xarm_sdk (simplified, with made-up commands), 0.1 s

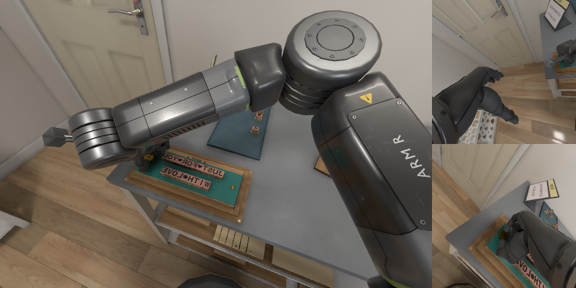R 492 85 28, 0 0 -100, 97 -25 0, 10, tips 18 30 107, 18 64 108, 7 45 70, -10 42 62, -21 41 57. L 385 334 276, 0 0 -100, -100 0 0, 96, tips 15 12 123, 21 -106 124, 4 -106 125, -13 -107 122, -28 -104 102. Base. Head -12 35. Camera 198 -16 405, 64 -17 -75, -20 -98 5
right.set_servo_cartesian([491.8, 84.8, 28.1, 179.8, 0.1, 75.7])
right.set_gripper_position(85)
right.move_thumb(18.0, 29.6, 106.9)
right.move_index(17.7, 63.9, 108.3)
right.move_middle(6.6, 44.6, 69.9)
right.move_ring(-10.3, 42.3, 62.1)
right.move_little(-21.5, 40.7, 56.7)
left.set_servo_cartesian([385.3, 333.9, 276.0, 179.9, -0.1, -89.9])
left.set_gripper_position(850)
left.move_thumb(15.0, 12.0, 123.1)
left.move_index(21.1, -105.7, 124.2)
left.move_middle(4.0, -106.2, 125.3)
left.move_ring(-12.6, -106.9, 121.5)
left.move_little(-28.1, -104.4, 102.2)
base.move(0.0, 0.0, 0.0)
head.move(-11.7, 35.1)

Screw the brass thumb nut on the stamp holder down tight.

right.set_servo_cartesian([492.0, 85.3, 27.4, 179.8, 0.1, 75.6])
right.set_gripper_position(125)
right.move_thumb(19.5, 27.2, 106.1)
right.move_index(17.7, 67.9, 108.3)
right.move_middle(6.6, 44.6, 69.1)
right.move_ring(-10.4, 42.2, 62.0)
right.move_little(-21.0, 40.7, 56.8)
left.set_servo_cartesian([385.3, 334.0, 276.0, 179.9, -0.1, -90.0])
base.move(-0.2, -0.1, 0.0)
head.move(-11.6, 35.0)
